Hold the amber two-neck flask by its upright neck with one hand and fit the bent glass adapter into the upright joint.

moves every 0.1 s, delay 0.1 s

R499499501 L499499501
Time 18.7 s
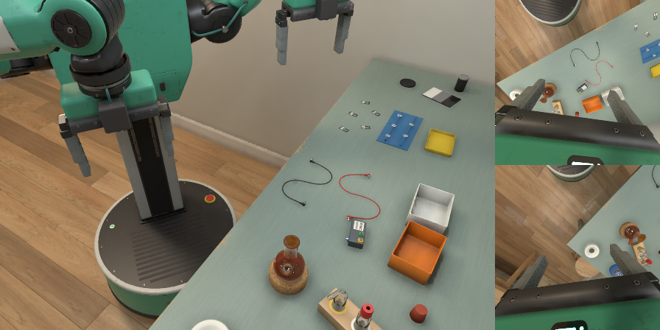C543 R453595352501600500594499534110e362554363 L528588416499600500594501534110e550528507

R498501501 L499501501
R498507501e501509499 L498507501e500507497
R499515500e501517500 L498514501e499515497
R499521500e501522500 L499520500e500521497
R499524501e500524499 L499524500e501522497
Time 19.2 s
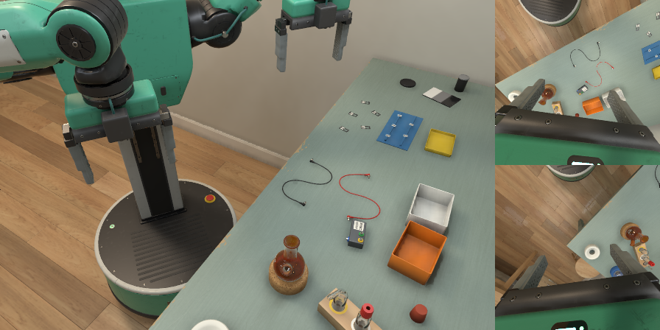C543 R453601352501600500594500534110e362558363 L528593416499600500594501534110e550532507

R498525501e500525498 L498525501e501522497
R498522501e501523499 L498522501e500521498
R498520501e501522499 L499520501e500521498
R499519501e501522500 L499519501e500520498
R499519500e501522499 L499519501e500520497
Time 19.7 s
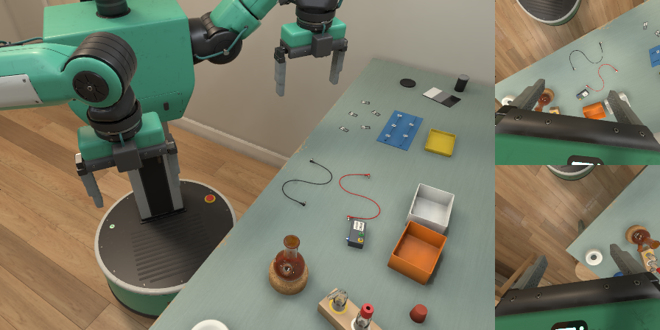C543 R453614352500600500594500534110e361570363 L528606416499600500594501534110e550544507

R499519500e501521500 L498518500e500519497
R499518501e501520500 L498518500e500519497
R498517501e501520500 L499518501e500519498
R498514501e501519501 L499514501e499518498
R499508501e502513501 L499507501e498513498
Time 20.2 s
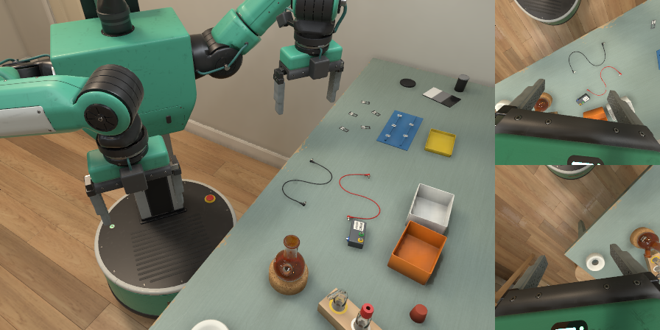C543 R453624352500600500594500534110e361581363 L528617416499600500594501534110e550555507

R499502501
hold
hold
hold
hold
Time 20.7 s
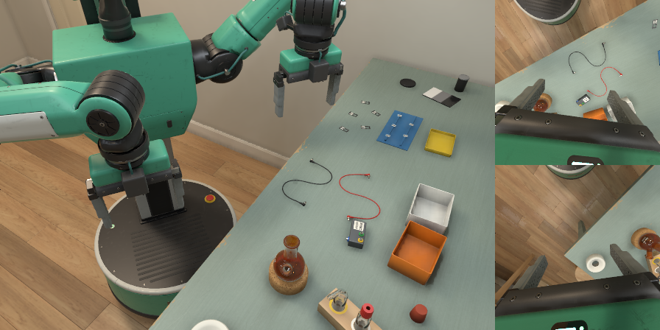C543 R453625352500600500594500534110e362584363 L528617416499600500594501534110e550558507

R502500500502502499460 L499501497499501500460
R505501500504504498460 L501503491498503500460
R511504499507508497460 L504505482497505500460
R516505498510511496468 L505507474495507500460
R519505498512513496500 L505508472494508500477
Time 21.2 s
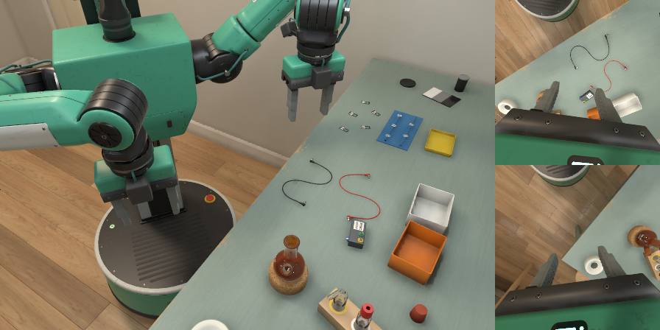C543 R457627352504600508597494525060e364586362 L529619410499600497596502529052e551559504

R519505498513513496500 L506508472494508500500
R519505499512513495500 L506508472494508500500
R519505498512513495500 L505508472493508500500
R519504498512513496500 L505508472493508500500
R519504499512513495500 L506508472494508500500
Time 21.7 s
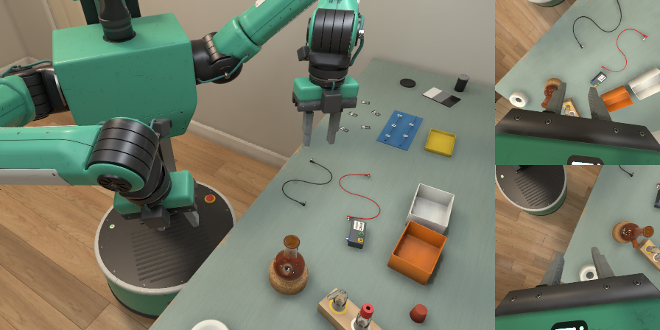C543 R468630350517594529599483498049e370593360 L533625394497599486599505513039e553561494

R519505499512513495500 L506507471494508500500
R519505498512513495500 L505507471494508499500
R519505498512513496500 L505507472494508500500
R519504498512513496500e509513498 L505508472494508500500
R520504498512513495500 L505508472494508500500
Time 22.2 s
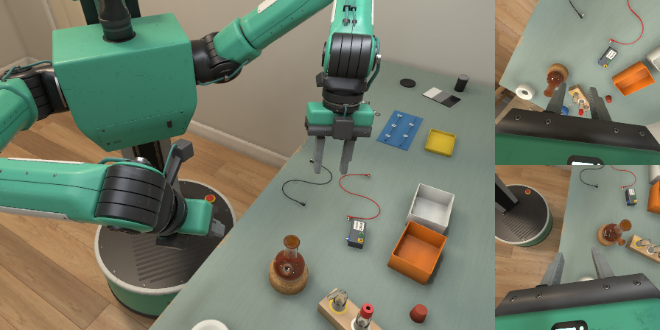C543 R479633348533584543593479469049e376602358 L537629378494597476600506497039e556565484

R519505498512513495500 L505508473493508500500
R519505498512513495500 L505509472493508500500
R520505499512513495500 L504509472494508500500
R519505499512513495500 L504509473494508500500
R519506499512513495500 L504509473494508500500
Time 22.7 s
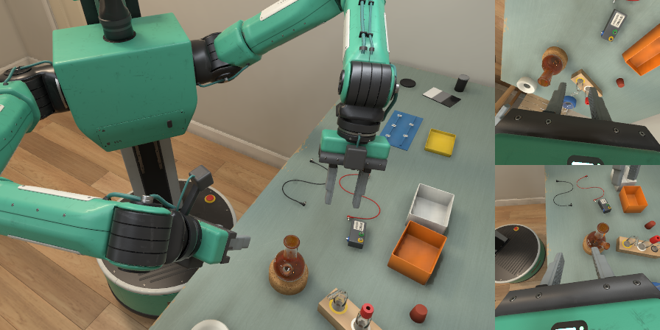C543 R491636347552569551580482443049e378610357 L540635362489594467598505481039e558571474

R519506499512513495500 L503510473494508500500
R518506499512513496500 L502512473494508500500
R518507500512513496500 L502513474494507500500
R517508502512513495500 L501513475494507500500
R514507502511512495500 L499514479494507500500
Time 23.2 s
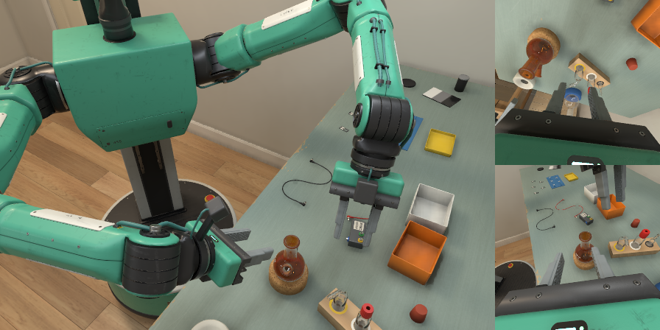C543 R502640346569552550562492422049e379619355 L542642347483590459594502466039e559579463

R511506502509510496500 L498513483495506500500
R508505503506507498500e500508500 L497509490496504500500
R504503503504504499500e501505500 L497506495497503500500
R500500501502502499500e501502501
Re502503500
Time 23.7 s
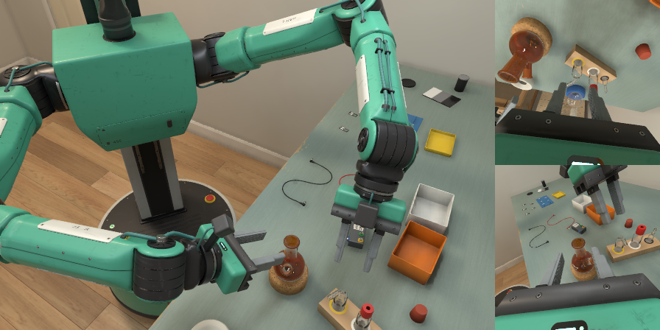C543 R507643347578542546550500414049e378625355 L542648340479587455591500458039e560585457

hold
R499498501
hold
hold
R498498501 L498499501
L497498501
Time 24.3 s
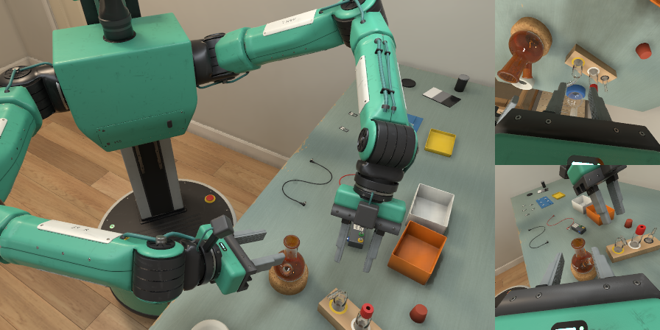C543 R507643347578542546550500413049e377626355 L542648340479586454591500458039e560585457

R498498501
hold
hold
R501501502 L498502500
R503504503 L498507498
R508510505 L496514495
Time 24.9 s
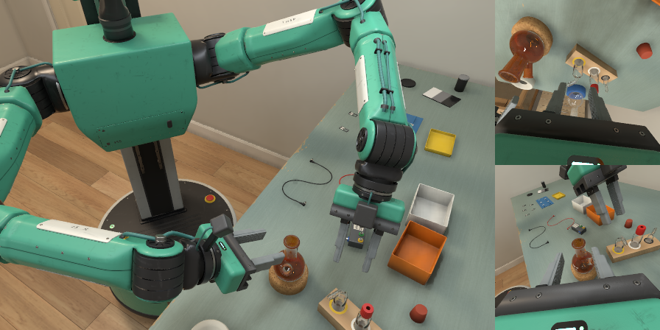C543 R507643347578542546550500413049e377626355 L541648340479586454591500458039e560585457

R513513507 L495520493
R515514509 L494523491501500500500
R515511510 L494522491
R514509510 L494518491
R512507509 L495515492
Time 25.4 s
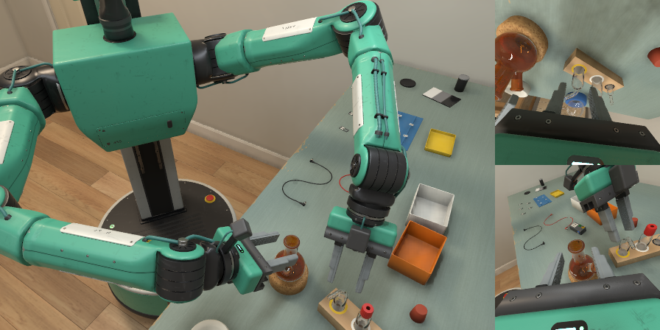C543 R515650351578542546550500414049e384629356 L539659336479587455591501458039e559589451

R509504507 L495510494
R504502504 L496506497
R501500502 L498502499
hold
hold
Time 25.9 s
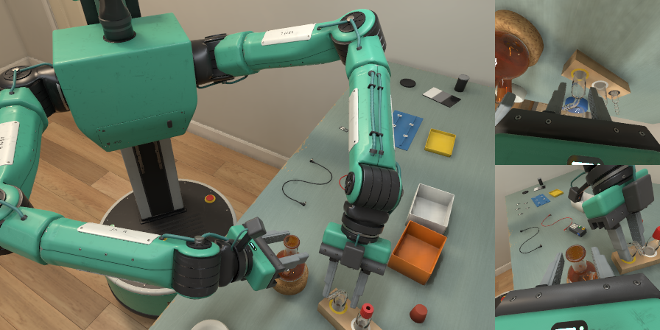C543 R519653353578542546550500413049e388631357 L538665333479587455591500458039e558592447

hold
R499498501499500499476 L499498501500500500479
hold
R498499501500500500500
L499499501
hold
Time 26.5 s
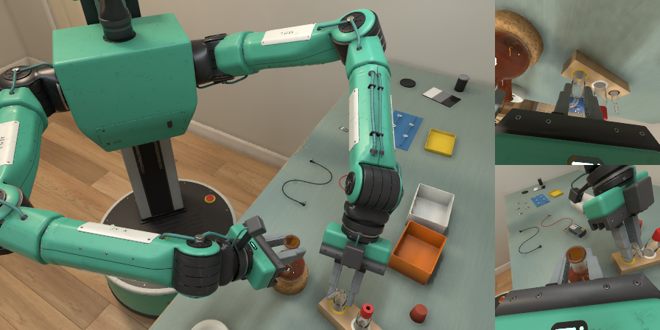C543 R519652353579542545550499413028e388631357 L538665333479587455591501458022e558592447

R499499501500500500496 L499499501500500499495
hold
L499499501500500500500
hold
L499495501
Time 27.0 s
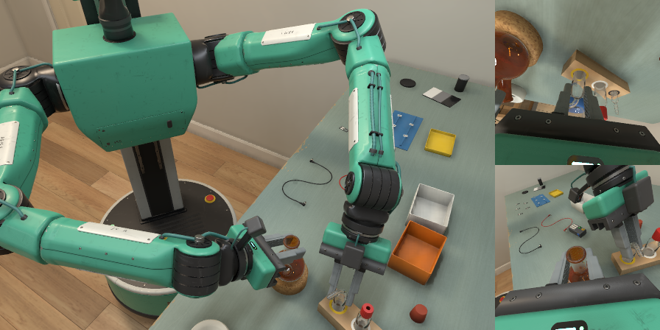C543 R519652353579542545550500413028e388631357 L538665333479587455591500458022e558592447

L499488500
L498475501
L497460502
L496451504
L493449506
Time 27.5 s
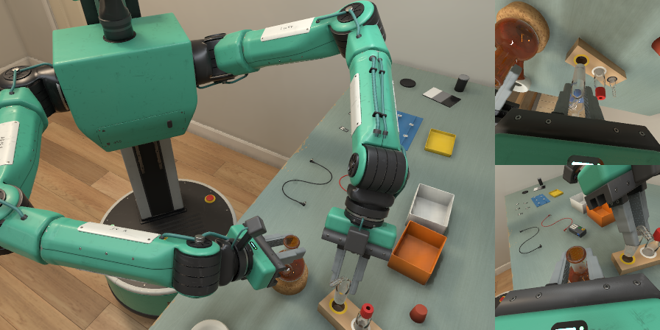C543 R519652353579542545550500413028e388631357 L537652333479587455591500458023e557588449

L488451510
L482454514500500500505
L475464521e494478515
L468477527
L466490529
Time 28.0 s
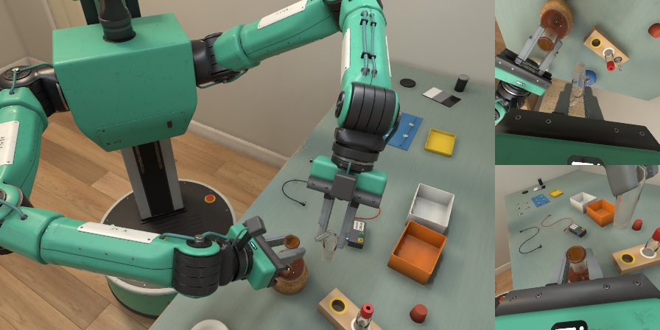C543 R519652353579542545550499413028e388631357 L528629341479587455591500458022e554576457

L469501527
L477507520e504502507
L487509510e507509501
R499499500 L494508504e505509497
L497503501
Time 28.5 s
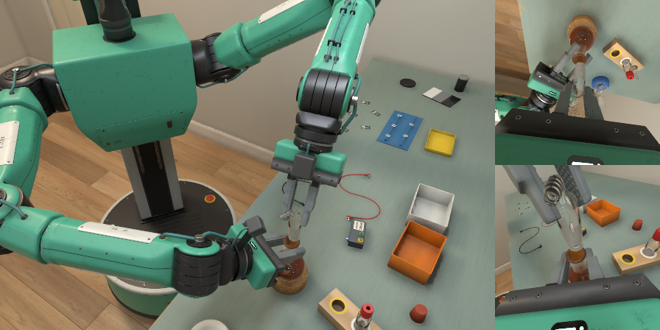C543 R519652353579542545550500413028e388631357 L516631351479587455591500458022e556573464

hold
hold
L499500501
L498503501
L498504501
L498504501
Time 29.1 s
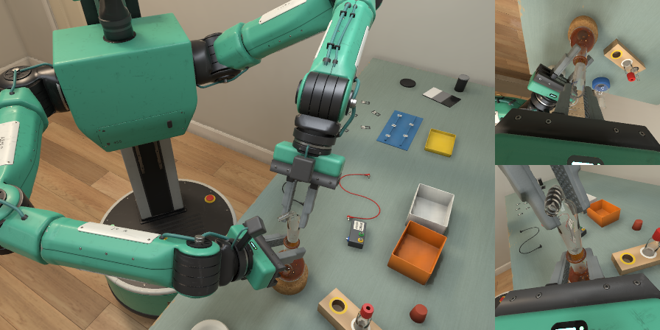C543 R519652353579542545550500413028e388631357 L516632351479587455591500458022e556574464

L499504501
L499505501
L499505501
L499504501
L499504501
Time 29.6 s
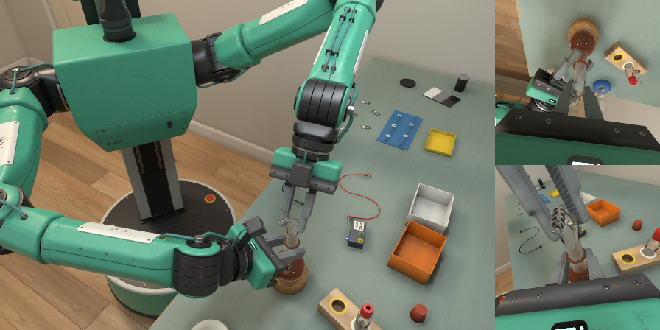C543 R519652353579542545550500413028e388631357 L516636352479587455591500458022e557575464

L499504500
L499504500
L499504501
L499504501
L499504501
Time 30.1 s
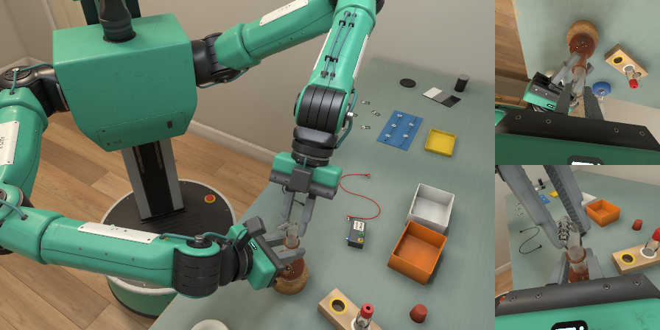C543 R519652353579542545550500413028e388631357 L516638352479587455591500458022e557576463

L498505501
L498505501
L499504500
L499504500
L499504500
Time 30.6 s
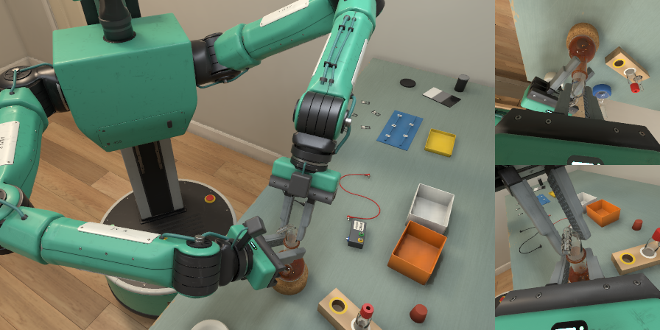C543 R519652353579542545550500413028e388631357 L516641352479587455591501458022e557576463

L499504501
L499504501
L499503500500500499500
L499502500
L499502500
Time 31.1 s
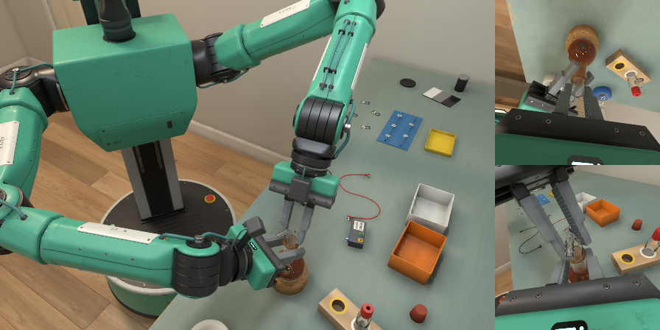C543 R519652353579542545550500413028e388631357 L516644352479587455591501458022e558577462

L499503501
L499504500
R499499500 L499499500
hold
hold
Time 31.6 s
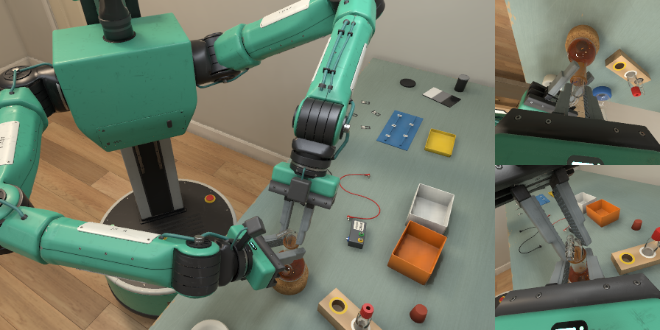C543 R519652353579542545550499413028e388631357 L516644352479587455591500458022e558577462

hold
hold
hold
L499499501500500500524
hold
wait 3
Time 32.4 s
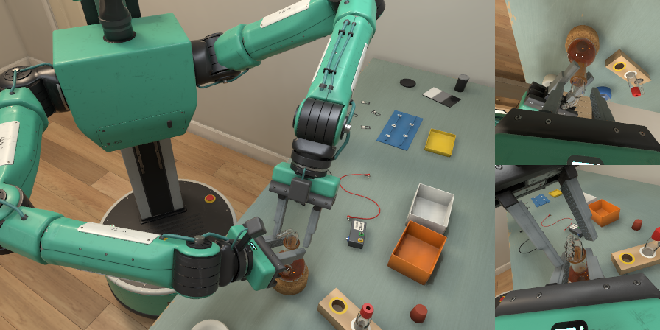C543 R519652353579542545550500413028e388631357 L516644352479587455591500458046e558577462

hold
R499499501500500500520 L499494503
R498499501 L501488506
R496497499 L504479511
R493495497 L505472515
R487491494 L506467517
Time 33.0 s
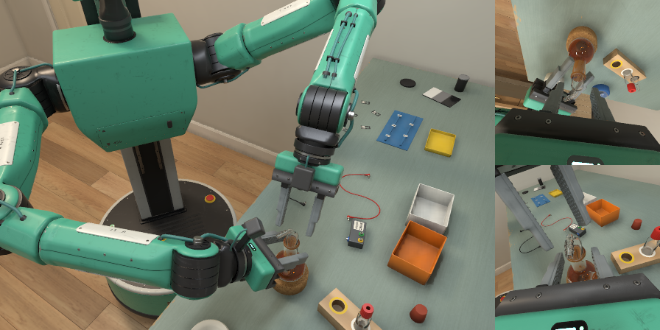C543 R519652352578542545550500413048e387631357 L518638355479587455591500458046e558576466

R481488491 L506467518
R474483486 L506467517
R469480484 L506468516
R466475482 L505471515
R466473481 L504475514
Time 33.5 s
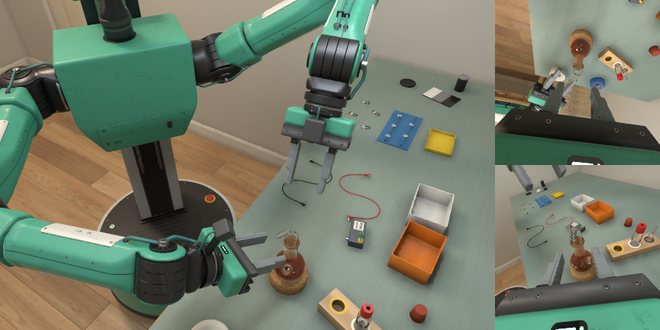C543 R506644346579542545550500413048e378628355 L522621364479587455591500458046e560573477

R474479486 L503482510
R484487492 L501489505
R492493497 L500495502
hold
R499499501 L499499501
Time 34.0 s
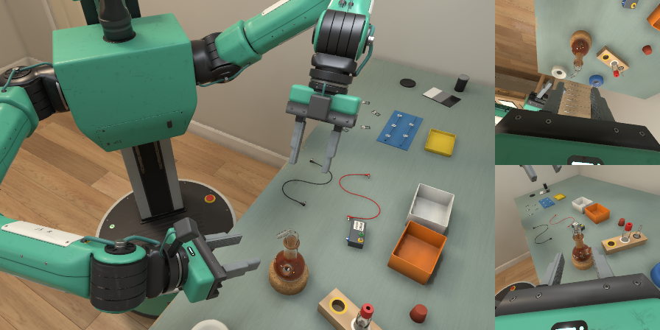C543 R496636340579542545550500413048e369624354 L523614367479587455591500458046e560572481

hold
hold
hold
hold
hold
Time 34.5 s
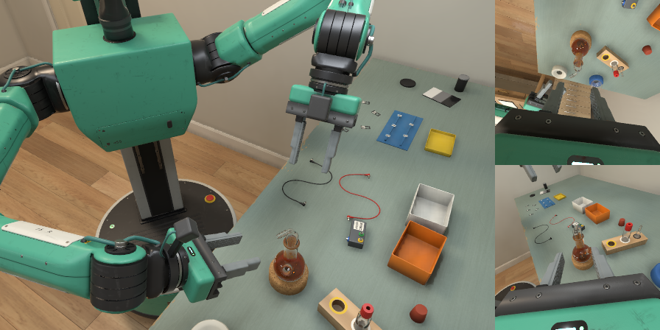C543 R496636340579542545550500413048e369624354 L523614367479587455591500458046e560572481

hold
hold
hold
hold
hold
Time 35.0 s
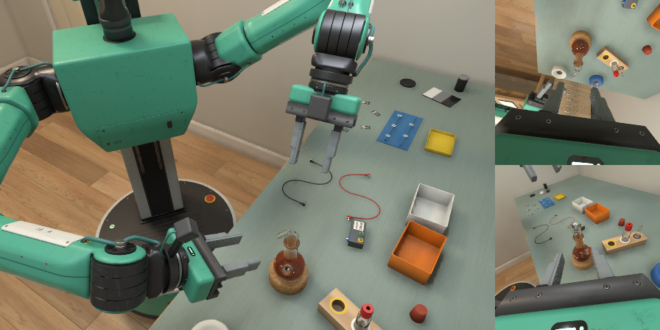C543 R496636340579542545550500413048e369624354 L523614367479587455591500458046e560572481

done
